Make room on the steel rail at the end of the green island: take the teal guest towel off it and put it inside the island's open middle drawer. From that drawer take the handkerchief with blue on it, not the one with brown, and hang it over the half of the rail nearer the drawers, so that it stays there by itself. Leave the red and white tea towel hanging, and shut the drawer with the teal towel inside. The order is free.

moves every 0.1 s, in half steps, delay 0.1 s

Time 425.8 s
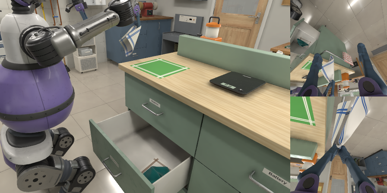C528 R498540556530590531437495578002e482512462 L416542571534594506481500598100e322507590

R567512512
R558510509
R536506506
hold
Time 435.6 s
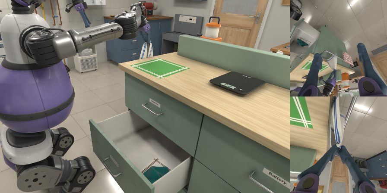C528 R512564559531590531437495578002e486526463 L416542571534594506481500598100e322507590

hold
hold
hold
hold
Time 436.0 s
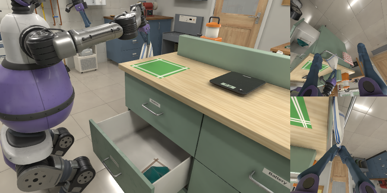C528 R512564559531590531437495578002e486527464 L416542571534594506481500598100e322507590

R500500500
hold
hold
hold
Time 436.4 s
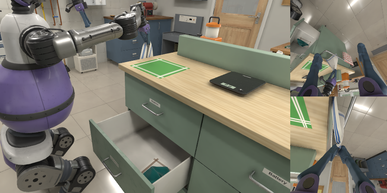C528 R512564559531590531437495578002e486527464 L416542571534594506481500598100e322507590

R498526500e504506496
R498554502e506518496
R498568506
R493566510
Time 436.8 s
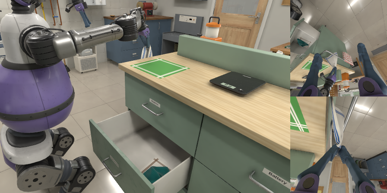C528 R512572560531590531437495578002e486529463 L416542571534594506481500598100e322507590

R483554519
R476542527
R474536532
R472532534
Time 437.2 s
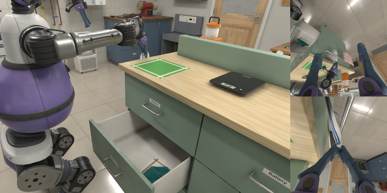C528 R508583564531590531437495578002e485535467 L416542571534594506481500598100e322507590

R470532534
R472532534
R474536532
R476538529
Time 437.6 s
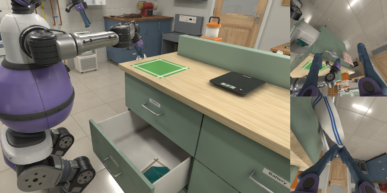C528 R502590572531590531437495578002e478539474 L416542571534594506481500598100e322507590

R481540523
R487540515
R496538508e490516505
R500534500e498510500
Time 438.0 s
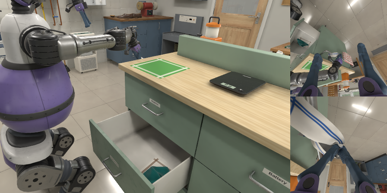C528 R498599576531590531437495578002e472544479 L416542571534594506481500598100e322507590

R502518498
hold
hold
hold
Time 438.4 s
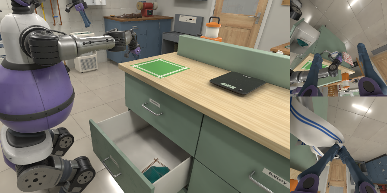C528 R498603576531590531437495578002e472546480 L415542571534594506481500598100e322507590

R500500500
hold
hold
hold
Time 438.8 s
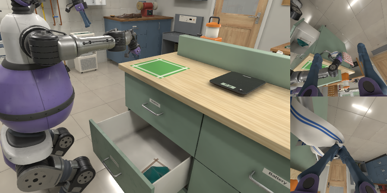C528 R498603576531590531437495578002e472546480 L416542571534594506481500598100e322507590

hold
hold
hold
hold
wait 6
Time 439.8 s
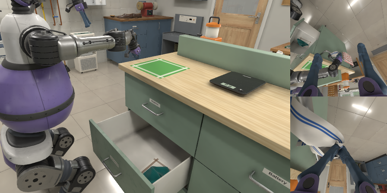C528 R498603576531590531437495578002e472546480 L416542571534594506481500598100e322507590

hold
hold
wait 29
R500500500500500500528
hold
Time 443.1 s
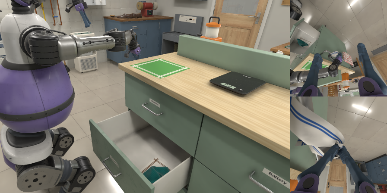C528 R498603576531590531437495578002e472546480 L416542571534594506481500598100e322507590

hold
hold
hold
hold
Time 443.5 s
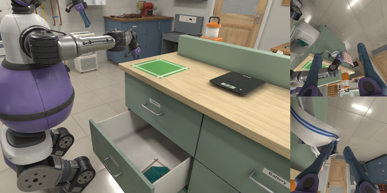C528 R498603576531590531437495578030e472546480 L416542571534594506481500598100e322507590

R494490504
R481472509
R471456508
R468448504
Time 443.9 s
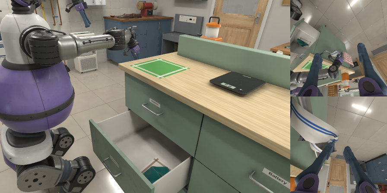C528 R496599577531590531437495578030e471544480 L416542571534594506481500598100e322507590

R465440488498500502500
R462426470498500504500
R457426449496500504500e541448456
R452438431494500506500e545454449
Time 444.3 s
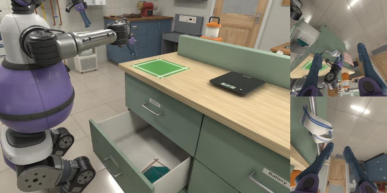C528 R488584573530591530437495578030e475537477 L416542571534594506481500598100e322507590

R451460417494502508497e548466443
R451478409492502508500e543476445
R450492405490502507496e539486444
R448496403492502508500e535488446
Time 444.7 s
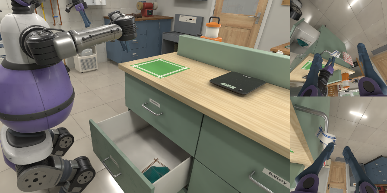C528 R477576555526593526438496578026e485529466 L416542571534594506481500598100e322507590

R450500401492502508500
R452502403490502507500
R454506401490502507496
R458510399490502507500
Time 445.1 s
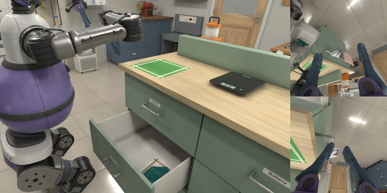C528 R466576534522595520439497579023e492527454 L416542571534594506481500598100e322507590

R466518398492502508500e523502445
R474528398492502506500
R484538399492502506495
R492548401494502506500
